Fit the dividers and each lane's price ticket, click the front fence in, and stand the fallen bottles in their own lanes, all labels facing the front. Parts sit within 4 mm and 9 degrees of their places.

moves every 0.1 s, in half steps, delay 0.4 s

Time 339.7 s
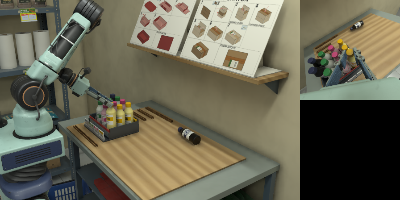C520 R452637611578561514518500402026e445530564

hold
R500502500500500500510
R500502500502500501506
hold
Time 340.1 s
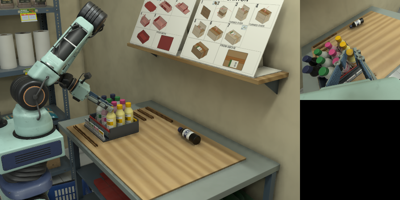C520 R452642611578561514518500402026e446534568

hold
R500496500
R492478498
R483458497
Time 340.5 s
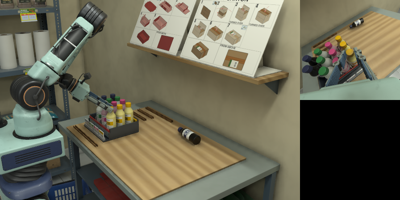C520 R451642611578561515518500402032e446535568

R483450497
R488452497e485468467
R494472499
hold
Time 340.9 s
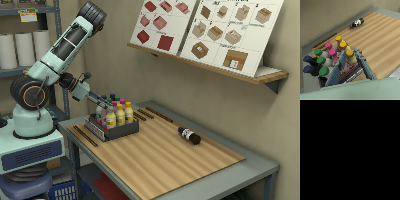C520 R451641611578561515518500402032e445533567

R499500502498500499500
hold
hold
hold
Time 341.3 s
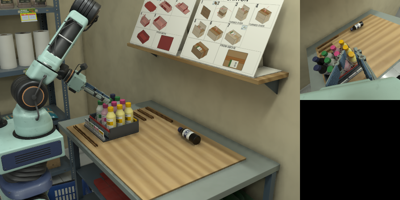C520 R448631610578561515518501402032e442526561

B500496500
B500488500
B500480500
B500474500
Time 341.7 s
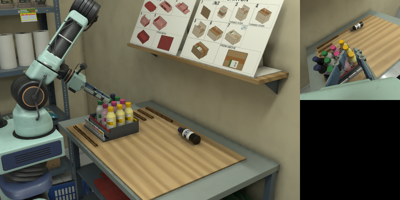C520 R448631611578561514518500402032e442526561

B500471500
B500470500
B500471500
B500475500
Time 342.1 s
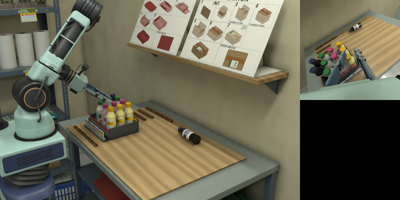C520 R451631606578561514518500402032e444526557

B500481500
B500488500
hold
hold
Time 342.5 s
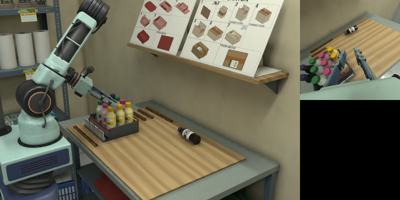C520 R459631595578561514518500402032e452526547

hold
hold
hold
hold
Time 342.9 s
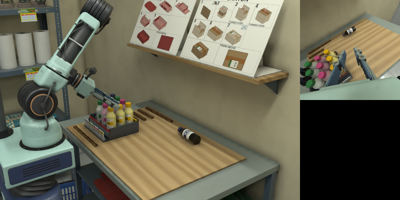C520 R461631591578561515518500402032e455526542

R516506505497488501500
R538514511495474504500
R566526519490458508500
R585534526488442509500e549492392
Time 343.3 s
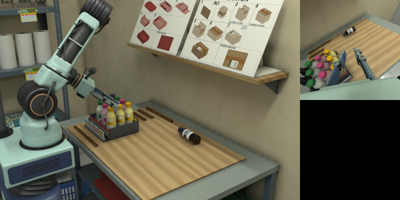C520 R461631591578561514518500402032e455526542

R599540530485430509500
R604542529483426508500
R606542530482424506500
R611544530481420505500
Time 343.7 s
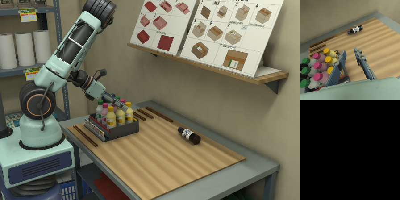C520 R469634594573564525535496407032e459524533

R612544528481420500500
R609542529483422494500
R610542532482422491500
R610540532484422488500
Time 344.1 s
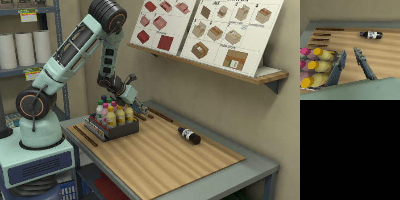C520 R494645601544574551583488445032e469526510

R603538527485428486500
R592538521487436487500e548586560
R568530518490450489500
R544518513495468492500
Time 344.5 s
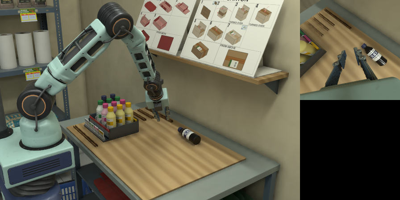C520 R518654607514581557598481503032e474531515

R522506506499486495500
hold
hold
hold
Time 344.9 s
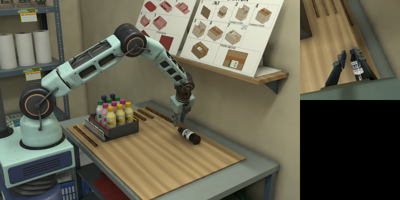C520 R535662611496586551585477547032e484549528

hold
hold
R501522505500500500510
R503542511
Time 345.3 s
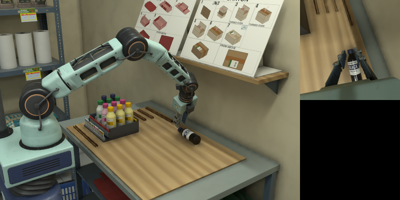C520 R537662612495586550583475550032e485553529

R502552515
R502544515
R501526510
hold
R501500498
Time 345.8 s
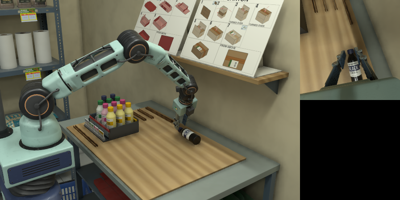C520 R537665612495586550583475550036e486556530

hold
R500500500500500500460
R500500500500500500460
R500500500500500500460
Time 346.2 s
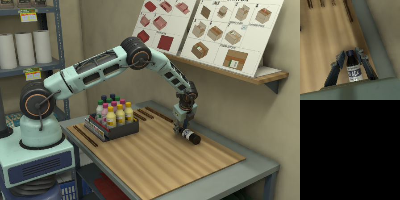C520 R538673615495586550583475550042e488561532

R500500500500500500466
hold
hold
R498498499
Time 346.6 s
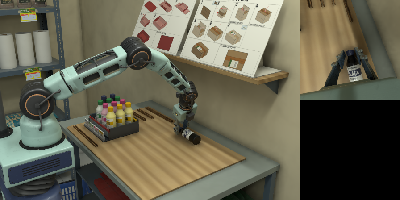C520 R538673615495586550583475550034e488561532

R488494493
R476488485
R454488472
R434492462
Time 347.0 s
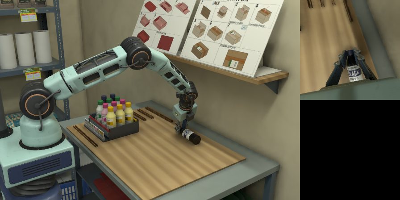C520 R538673615495586550583475550026e488561532

R429496459499500502500
R437500464
R457506474
R475510487
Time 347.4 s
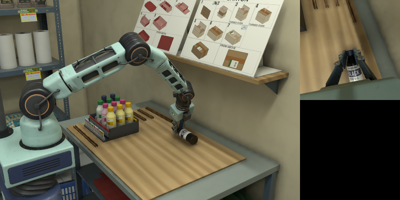C520 R532671611495586551583475550026e487555528

R490508494
hold
hold
hold
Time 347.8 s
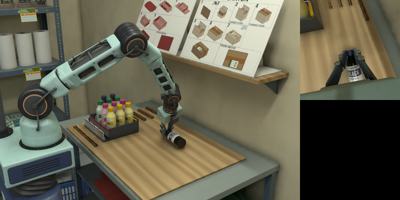C520 R520671604495586551583475550026e485548521

R500500500500500500516
hold
hold
hold
R500500500497500498500
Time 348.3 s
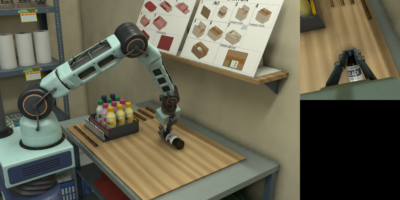C520 R518673603495586550583476550026e485548521

R497502501481504493500
R495502504465508488500
R494498510452510483500
R498496508446510481500e398486644
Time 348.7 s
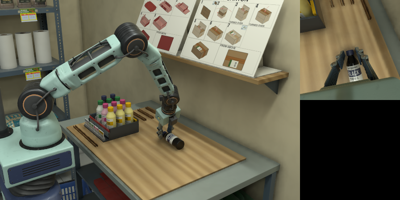C520 R518673603495586551583476550042e485548520

R499496509441510478500e405516632
R500500507431512474500e403552640
R501500510423510472500
R500500512424508470500
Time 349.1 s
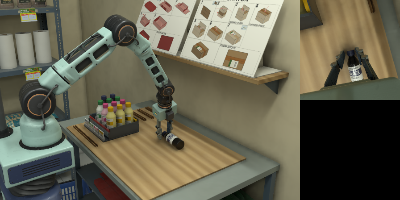C520 R517673604504595530584481551042e472541541

R500502507429506471500
R499504506437502476500
R497504505450502481500
R498502499472500488500
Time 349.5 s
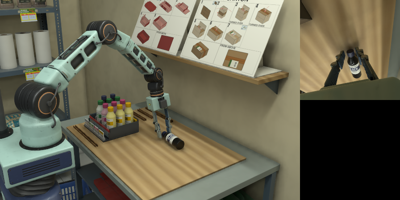C520 R518671606521596482585491552042e453551569

hold
R501500498
hold
hold
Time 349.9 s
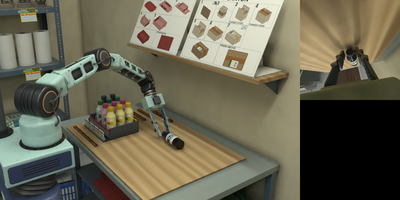C520 R517671608535574442586499551042e446583584

R500500500500500500460
R500500500500500500460
R500500500500500500460
R500500500500500500463
